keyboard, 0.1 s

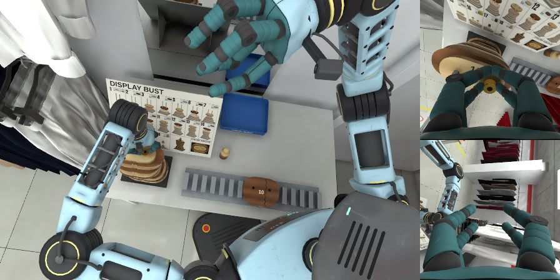R 21 240 182, -86 25 -45, -23 -97 -10, 44, tips 19 -30 131, 19 30 131, -19 30 131, -19 -30 131. L -141 733 235, 0 100 0, 98 0 20, 0, tips 19 7 127, 19 -4 125, -19 -17 131, -19 16 130. Base. Camera 1006, 9 94 34, 100 -9 0

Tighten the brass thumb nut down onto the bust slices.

L> d4 s1 e12 index 0 -1 0 ring 0 1 0
